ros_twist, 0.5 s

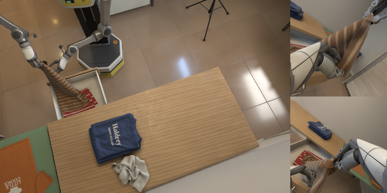R 623 -273 1077, 25 9 -97, 91 33 26, 0, tips 17 39 135, 26 55 136, 6 53 136, -11 51 132. L 565 -268 906, 12 -94 -31, -99 -12 0, 32, tips 15 -27 134, 25 -75 135, 6 -75 136, -11 -75 131. Base. Camera 1407 430 2459, -33 3 -94, 8 100 0

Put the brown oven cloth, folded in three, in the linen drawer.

right_twist: {linear: {x: 0.000, y: 0.000, z: 0.000}, angular: {x: 0.00, y: 0.00, z: 0.00}}
right_gripper: {position: 0.000}
right_thumb: {thumb_x: 0.000, thumb_y: 0.000, thumb_z: 0.000}
right_index: {index_x: 0.000, index_y: 0.000, index_z: 0.000}
right_middle: {middle_x: 0.000, middle_y: 0.000, middle_z: 0.000}
right_ring: {ring_x: 0.000, ring_y: 0.000, ring_z: 0.000}
left_twist: {linear: {x: 0.008, y: -0.026, z: -0.019}, angular: {x: 0.00, y: 0.00, z: 0.00}}
left_gripper: {position: 0.032}
left_thumb: {thumb_x: 0.000, thumb_y: 0.000, thumb_z: 0.000}
left_index: {index_x: 0.000, index_y: 0.000, index_z: 0.000}
left_middle: {middle_x: 0.000, middle_y: 0.000, middle_z: 0.000}
left_ring: {ring_x: 0.000, ring_y: 0.000, ring_z: 0.000}
cmd_vel: {linear: {x: 0.000, y: 0.000}, angular: {z: 0.000}}
